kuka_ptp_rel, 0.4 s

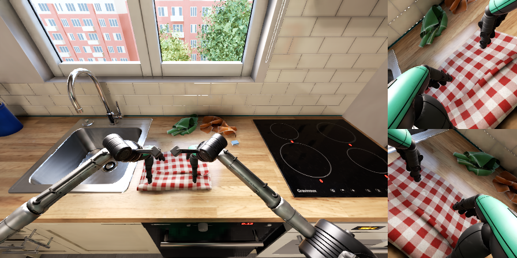R joints 27 18 -45 105 19 -80 41, 447 10 218, -12 14 -98, 97 21 -9, 96, tips 15 -12 123, 21 106 124, 4 107 126, -13 107 121, -28 104 102. L joints 22 45 -36 114 40 -70 34, 443 150 216, -13 -13 -98, -97 22 10, 96, tips 15 12 123, 21 -104 125, 4 -106 126, -13 -107 122, -28 -104 102. Torso joints 404. Base. Head 0 39. Camera 90 0 714, 77 0 -64, 0 -100 0

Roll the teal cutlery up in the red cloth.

R: PTP_REL {A1 -2.15, A2 0.62, A3 -0.64, A4 2.47, A5 -1.95, A6 1.64, A7 1.41}
L: PTP_REL {A1 -2.66, A2 2.07, A3 0.02, A4 2.95, A5 -1.06, A6 3.66, A7 2.51}
